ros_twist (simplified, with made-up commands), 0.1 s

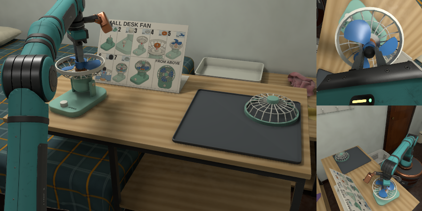R 837 428 971, 0 0 -100, 54 84 0, 31. Base. Camera -206 -525 1506, 76 43 -49, 48 -88 -2

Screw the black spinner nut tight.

twist: {linear: {x: 0.000, y: 0.000, z: 0.000}, angular: {x: 0.00, y: 0.00, z: 0.00}}
gripper: {position: 0.022}
cmd_vel: {linear: {x: 0.000, y: 0.000}, angular: {z: 0.00}}
